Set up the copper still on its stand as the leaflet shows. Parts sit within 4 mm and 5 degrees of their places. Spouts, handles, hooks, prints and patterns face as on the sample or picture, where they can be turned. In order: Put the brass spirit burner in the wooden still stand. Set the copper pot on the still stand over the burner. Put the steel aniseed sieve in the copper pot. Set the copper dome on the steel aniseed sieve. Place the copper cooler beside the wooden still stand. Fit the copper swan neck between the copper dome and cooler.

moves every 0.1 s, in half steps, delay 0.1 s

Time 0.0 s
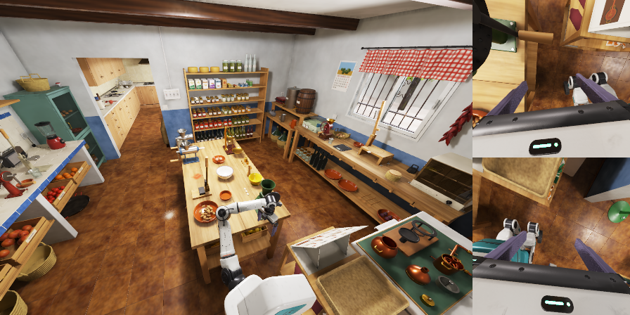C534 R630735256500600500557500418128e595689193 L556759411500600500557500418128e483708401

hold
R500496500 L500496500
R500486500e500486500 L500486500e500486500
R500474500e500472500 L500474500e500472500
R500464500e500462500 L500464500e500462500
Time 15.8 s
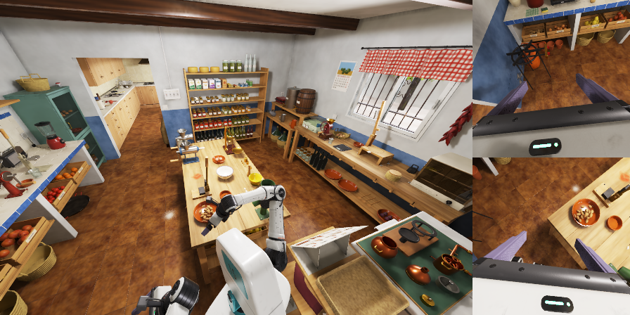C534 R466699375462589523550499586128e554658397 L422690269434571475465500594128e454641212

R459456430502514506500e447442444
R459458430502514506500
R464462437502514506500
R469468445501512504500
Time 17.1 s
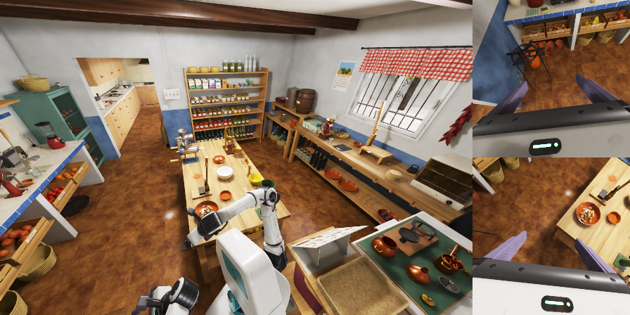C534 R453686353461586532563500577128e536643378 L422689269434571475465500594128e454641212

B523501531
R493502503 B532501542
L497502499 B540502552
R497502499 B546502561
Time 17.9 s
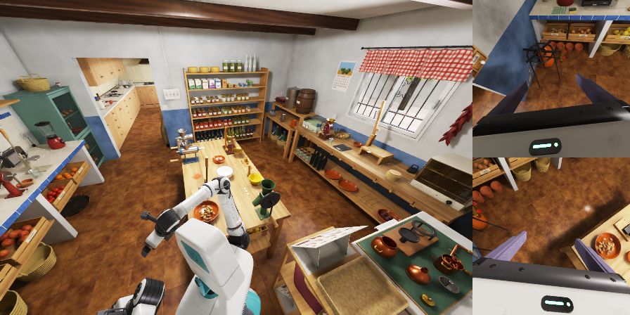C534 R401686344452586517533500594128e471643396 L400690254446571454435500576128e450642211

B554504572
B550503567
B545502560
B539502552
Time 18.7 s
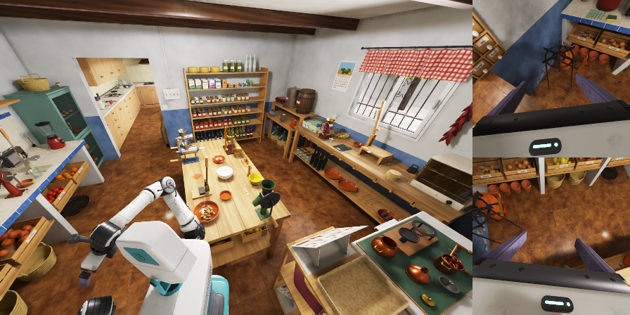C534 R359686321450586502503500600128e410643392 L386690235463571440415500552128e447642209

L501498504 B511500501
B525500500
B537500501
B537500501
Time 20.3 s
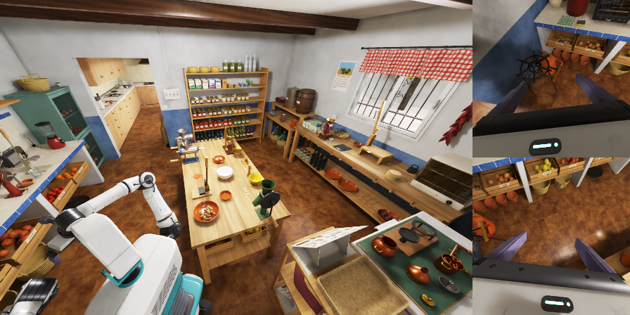C534 R316686345451586512523500597128e380643404 L324690256451571449427500569128e377641218

R499500503 B561497443
B564497440
B567496439
L499500503 B568496437
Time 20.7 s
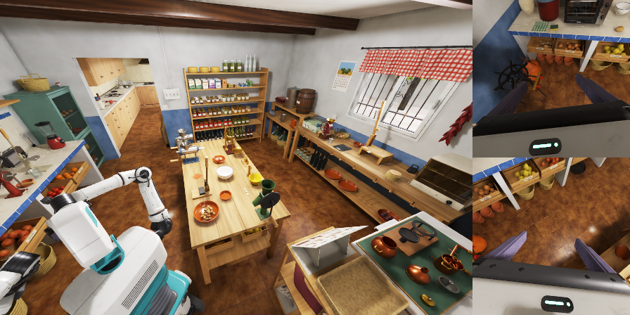C534 R296686370454586521541500591128e370643417 L287690281443571458441500581128e333641235

B569496435
B570496435
B570495436
B569495437
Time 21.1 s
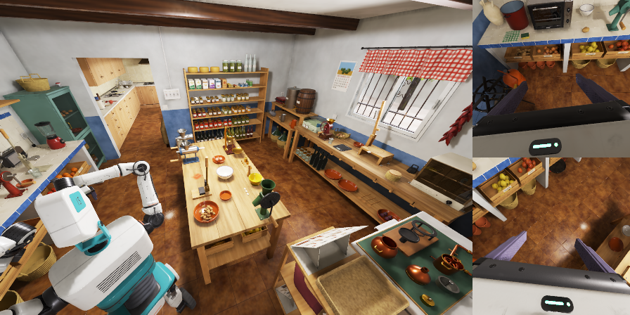C534 R280686402459586530558500581128e362643433 L253690316436571471459500591128e289641262

B567496438
B564497440
B561497442
B558497446
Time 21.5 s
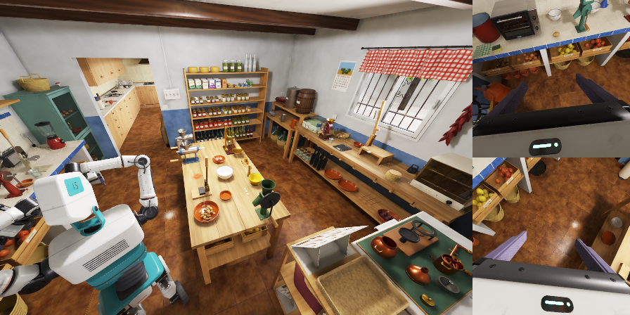C534 R271686434465586537572500569128e357643448 L229690355431571483477500597128e254641294

B554497450
B550498454
B545499459
B539499464
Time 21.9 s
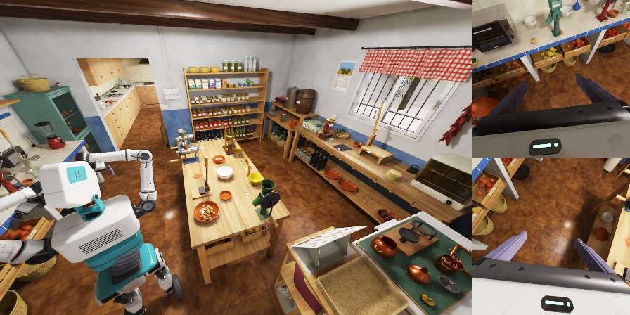C534 R269686460471586541582500558128e356643461 L216690387430571493491500600128e231641323

B532499470
B526499476
B519499482
R499500496 L500500496 B513500488
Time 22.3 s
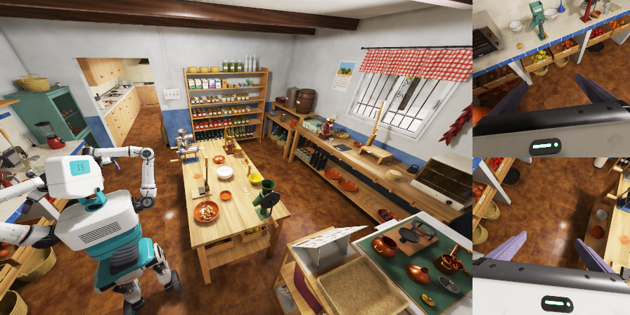C534 R269686474474586543586500551128e356643468 L210690406429571499499500600128e221641341

B506500494
B503500499
B505500500
B510500499
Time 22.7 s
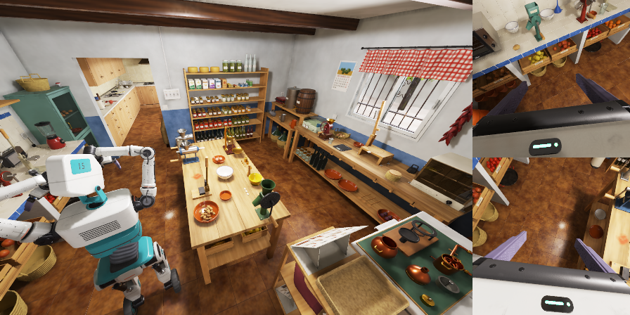C534 R269686475475586544587500550128e355643470 L210689408429571500500500600128e219641343

B516500498
B521500498
B526500497
B530500497
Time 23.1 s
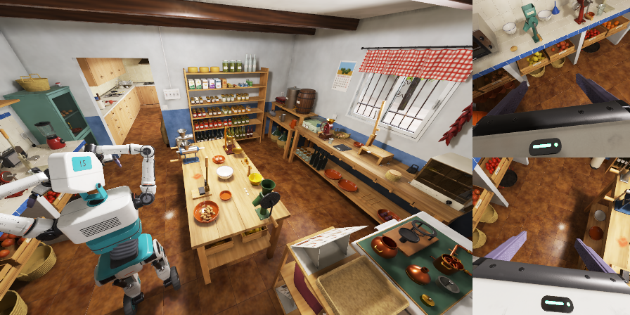C534 R265686483475586544587500549128e352643477 L205690416429571501501500600128e215641352

R499500503 B535500496
B539500496
B543500496
B546500495
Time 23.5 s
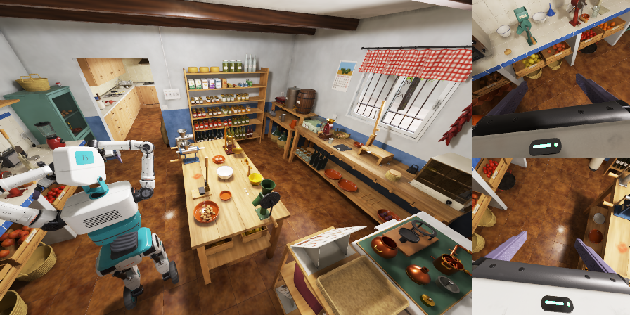C534 R257686499476586544587500548128e344643491 L197690433429571501502500600128e206641368

B550500495
B554500494
B557500494
B560499494
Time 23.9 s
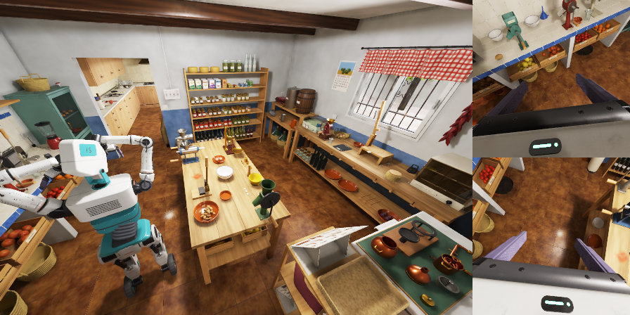C534 R248686521476586545588500547128e334643512 L186690455429571503504500600128e193641390

B563499494
B565500493
B567500493
B569499493
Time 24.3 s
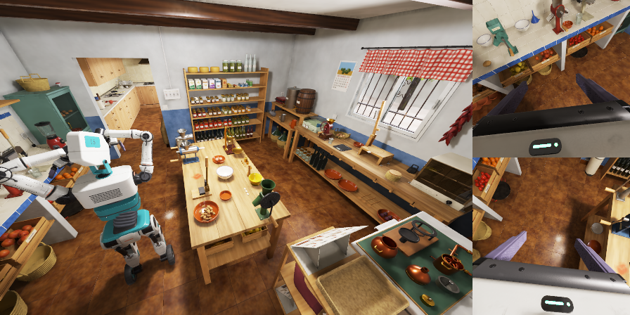C534 R236686547477586545589500545128e322643536 L173690483429571504506500600128e179641418

B570499493
B571500492
B572500492
B573499493
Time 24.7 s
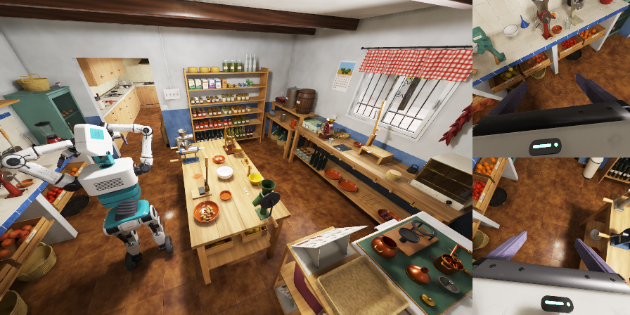C534 R224686577478586546590500543128e310643564 L160690514429571506508500600128e164641449

B573499493
B572500492
B571500492
B570499493
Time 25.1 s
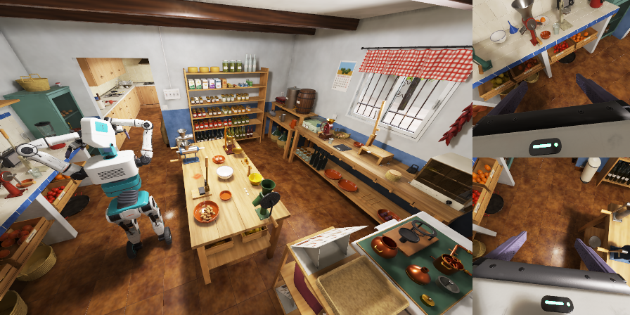C534 R213686607480586546591500541128e298643592 L147690546430571507511500599128e150641481

B569499493
B568500493
B566500493
B563500494
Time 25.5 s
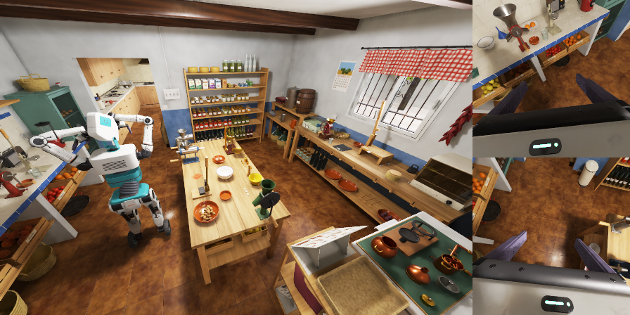C534 R202686636481586547592500539128e288643619 L135690577430571509513500599128e137641511

B561500494
B558499494
B555499494
B551500495
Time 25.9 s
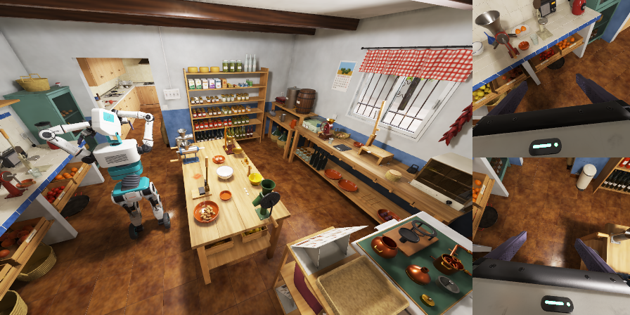C534 R194686661481586547593500537128e279643642 L126690603430571510515500599128e126641537

B548500495
B544500495
B540500496
B536500496
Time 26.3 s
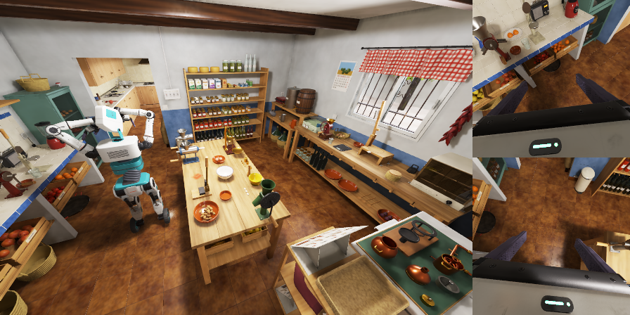C534 R188686680482586547593500536128e273643660 L119690623430571511516500599128e119641557

B531500497
B526500497
B522500498
B517500498
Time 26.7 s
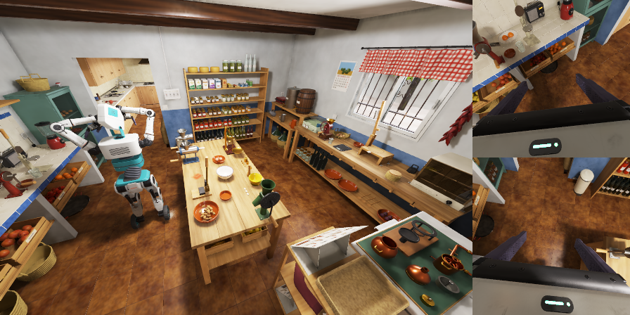C534 R185686692483586547594500535128e269643671 L115690635430571512517500599128e114641569

B512500499
B507500499
hold
hold
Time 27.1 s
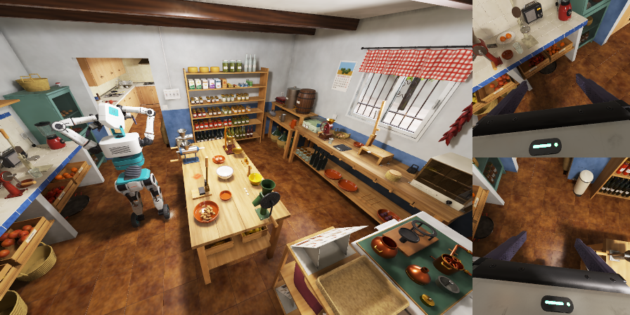C534 R184686695483586547594500535128e268643674 L114690639430571512517500599128e113641573

hold
B504500502
B514500506
B528500513
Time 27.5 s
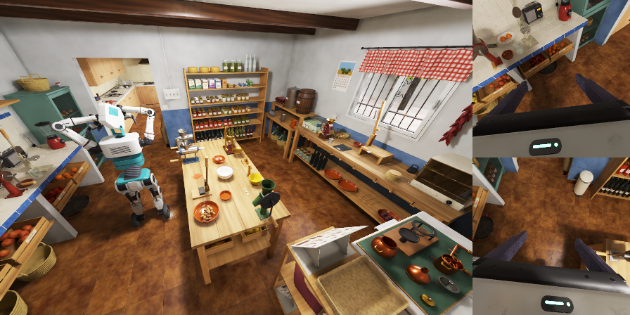C534 R183686696482586548594500535128e267643677 L113689639430570512516500599128e112641574

B540501519
B550501523
B556501526
B560501528
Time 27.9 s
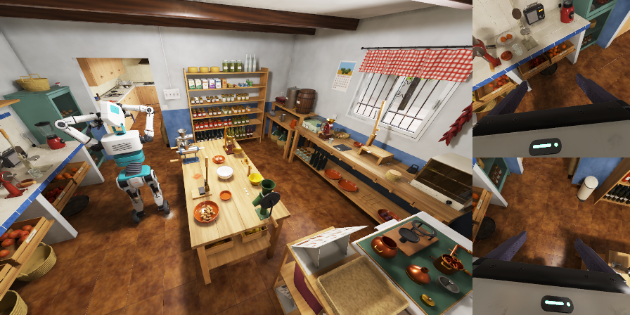C534 R168686714479586546591500542128e254643700 L103690653429571507510500600128e106641587

B560502528
B557502527
B551501524
B542501520
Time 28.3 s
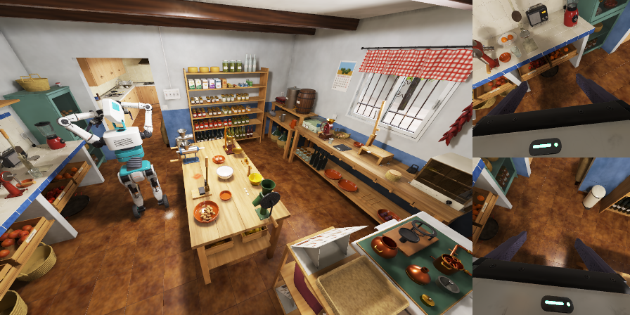C534 R148686735475586544587500549128e235643727 L088690668429571501501500600128e098641603

B531501515
B518500509
hold
B502500497
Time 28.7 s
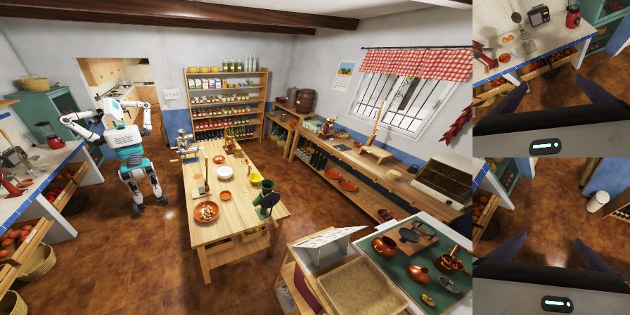C534 R141686742474586543586500552128e228643737 L083690673429571498498500600128e094641608

B506500493
B512500490
B517500486
B521500481
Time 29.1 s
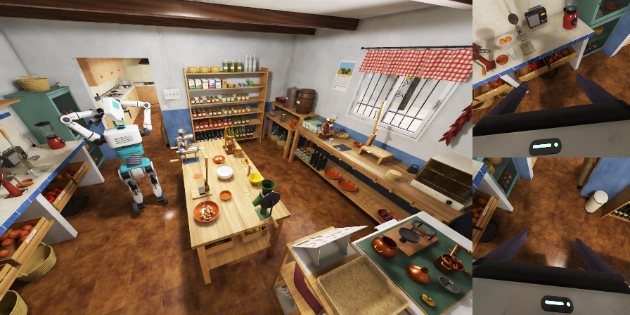C534 R141686746475586544587500549128e228643739 L082690679429571501501500600128e091641614

B525499478
B529499474
B533499471
B537499467
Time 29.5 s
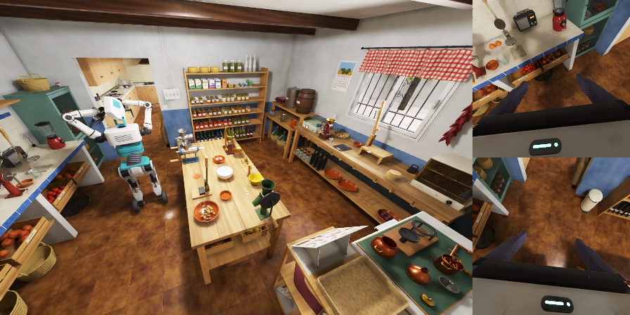C534 R143686760479586546591500542128e229643747 L078690698429571507509500600128e082641633

L501500502 B540499464
B543499460
B547498457
R503500501 B551498455
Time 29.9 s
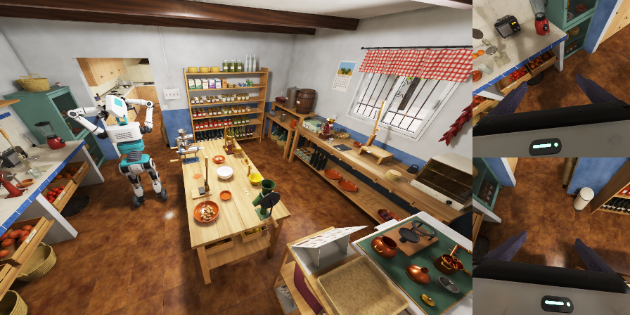C534 R147686781485586548595500531128e231643757 L075690728431571515521500598128e071641663

B554498452
B556497449
B559497446
B562497444
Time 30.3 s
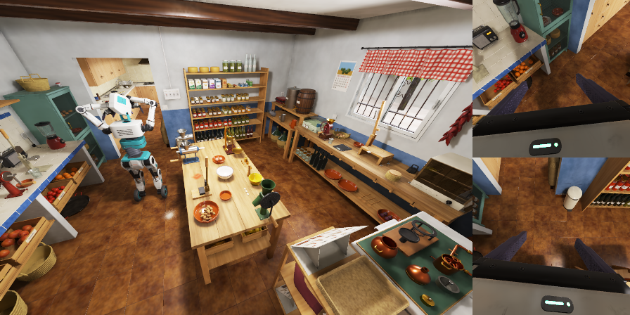C534 R157686808492586550599500515128e236643771 L077690767434571526536500593128e063641703

B564496442
B566496441
L503500501 B568496439
B569496437
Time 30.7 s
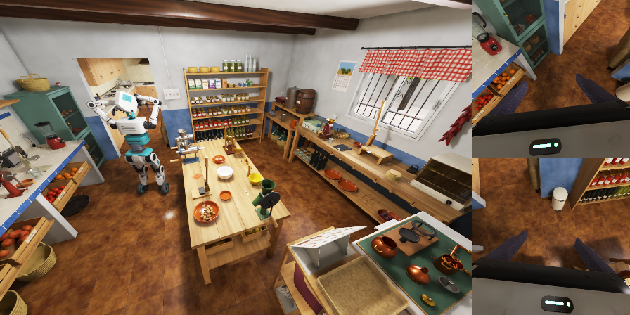C534 R173686837502586551600500497128e244643786 L087690811440571538553500585128e061641751

B570496436
B571496436
B572496435
B573495434
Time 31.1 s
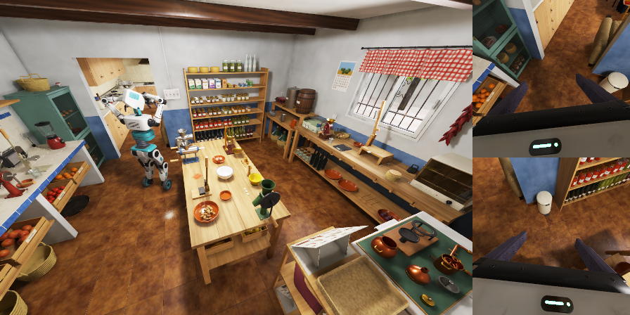C534 R197686864512586549597500477128e256643800 L107690856449571549569500572128e070641802

B573495434
B573496434
B573496434
R500500500 B572496435
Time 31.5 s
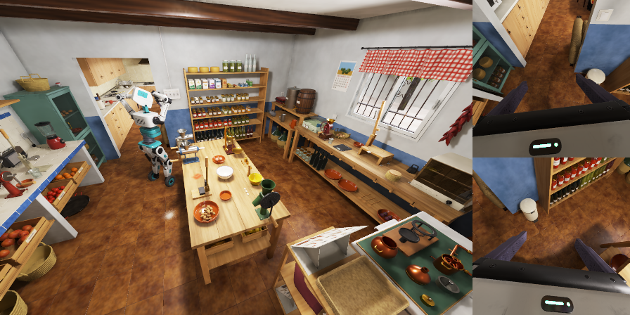C534 R226686887522586546590500457128e270643812 L137690897460571558582500557128e089641852

B571496436
B570496436
B569495437
B568496439
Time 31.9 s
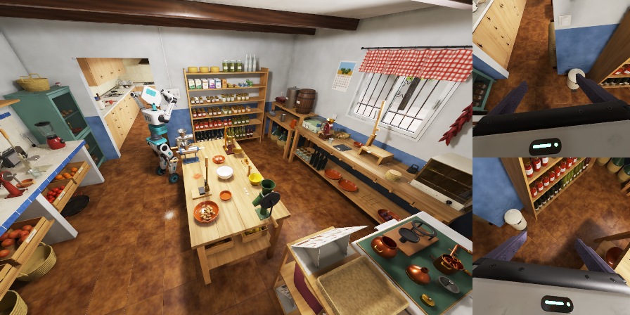C534 R258686902531586540580500440128e286643820 L173690930472571565592500539128e117641896

B566497441
B563497443
B561497445
B559497447
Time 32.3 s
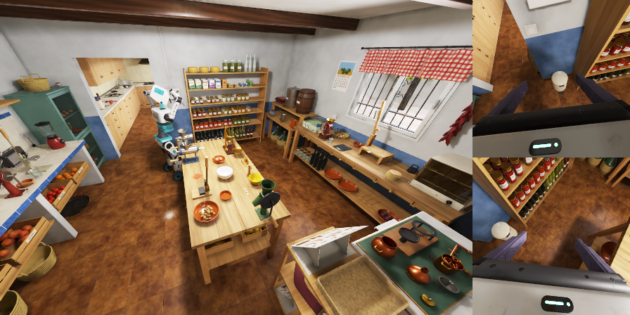C534 R289686910537586534568500427128e302643824 L210690953484571569598500522128e149641929

B556497449
B553497452
B550498455
B546498458
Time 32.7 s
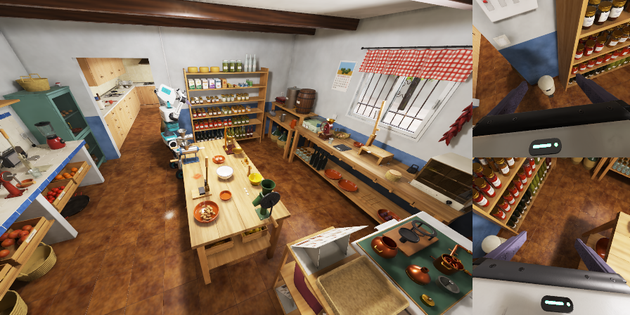C534 R316686913542586528556500417128e316643826 L245690967495571571600500507128e181641953

B543499461
B539499464
B536499468
B532499471
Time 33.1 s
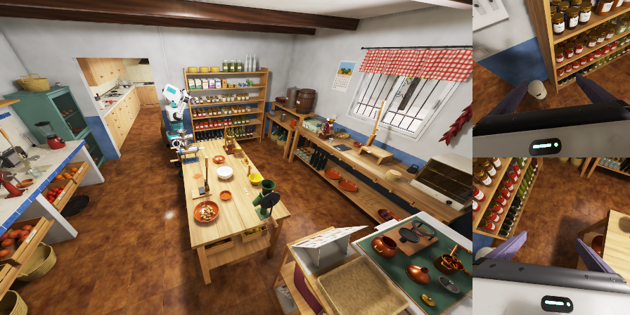C534 R336686912545586523546500411128e326643825 L272690974503571571600500495128e206641967

B528499475
R498500501 B523500479
B519500483
L496500501 B515500486
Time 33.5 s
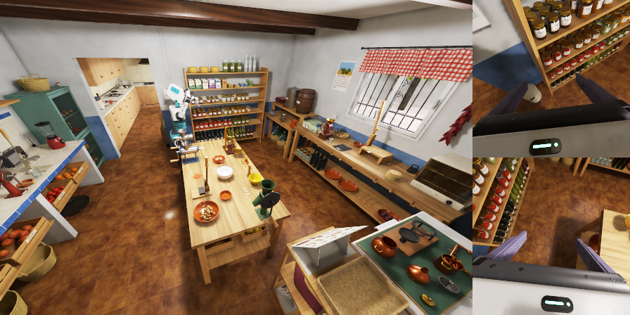C534 R348686910546586520540500408128e332643825 L288690977508571570599500489128e222641974

B511500490
B507500494
hold
B504500500
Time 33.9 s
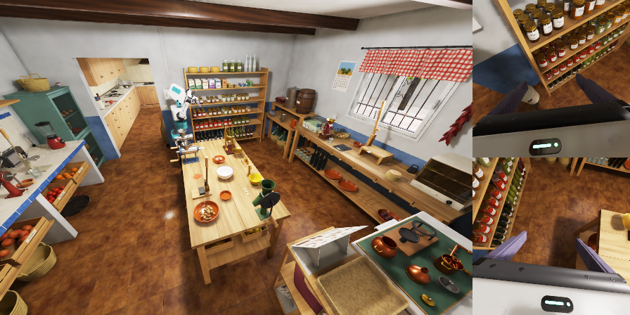C534 R352686910547586519538500407128e334643825 L293690978509571570599500486128e227641977

L497498499 B510500500
B519500500
R505502502 B526500500
B533500500
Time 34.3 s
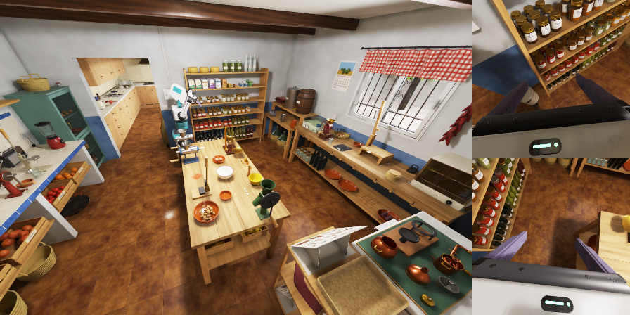C534 R359686913547586519538500408128e341643827 L299689980510571570599500486128e234641979

B539500500
B545500499
B550500499
L503502501 B554500500
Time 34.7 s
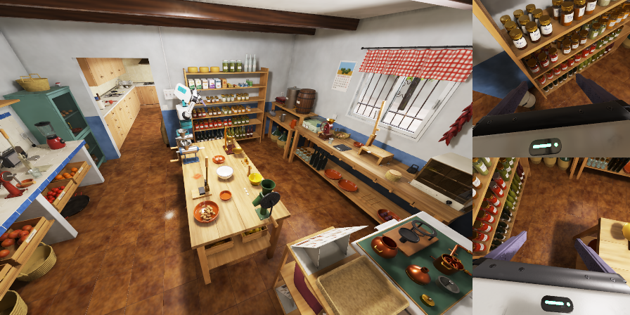C534 R377686920547586519538500407128e359643835 L318689988510571570599500486128e252641987

B559500500
B563500500
B565500499
B567500499
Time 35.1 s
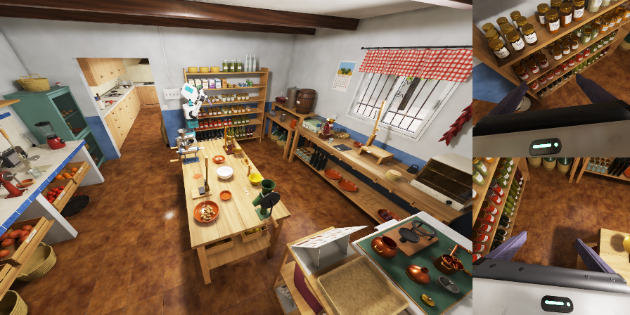C534 R403686930547586519538500407128e385643845 L344690998510571570599500486128e278641997

B569500500
B570500500
B570500499
B569500499
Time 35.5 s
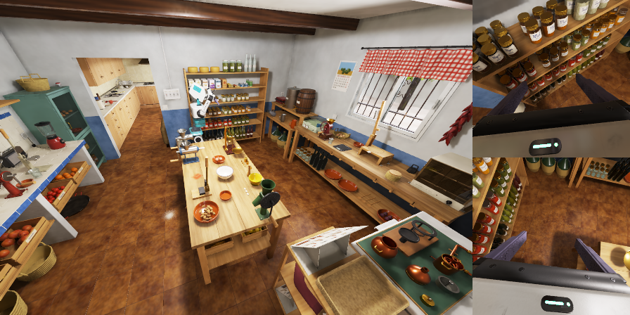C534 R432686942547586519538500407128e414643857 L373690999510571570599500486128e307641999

B567500500
B565500500
B562500500
B558500500
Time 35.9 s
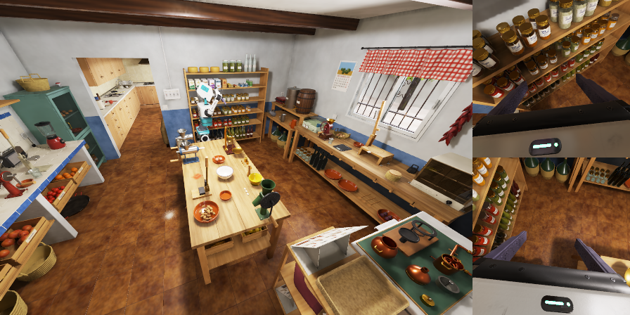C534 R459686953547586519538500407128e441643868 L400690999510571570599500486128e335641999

B554500499
B549500499
B544500500
B538500500
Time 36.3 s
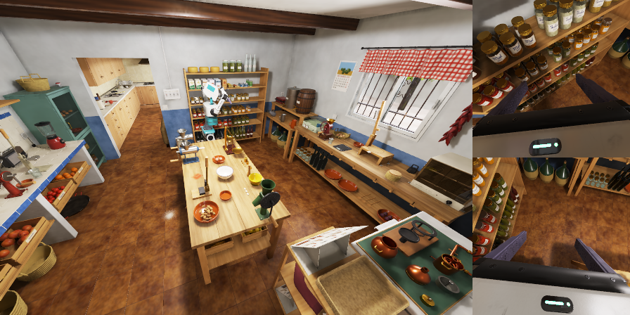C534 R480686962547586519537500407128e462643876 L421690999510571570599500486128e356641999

B531500500
B524500500
B518500500
B511500500
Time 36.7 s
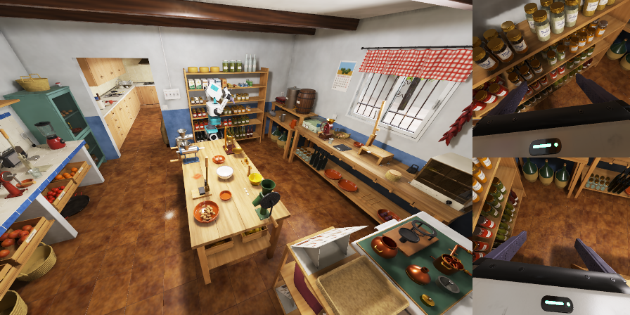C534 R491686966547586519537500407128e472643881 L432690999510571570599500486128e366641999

B504500499
B505500495
B513499488
B524499480
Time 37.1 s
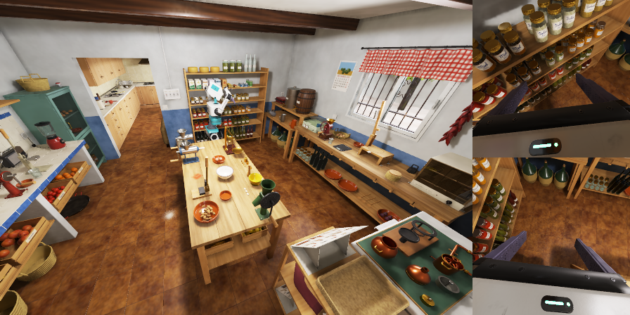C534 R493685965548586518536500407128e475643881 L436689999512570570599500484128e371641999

L509502501 B534499472
B542499465
B548499459
B554498453
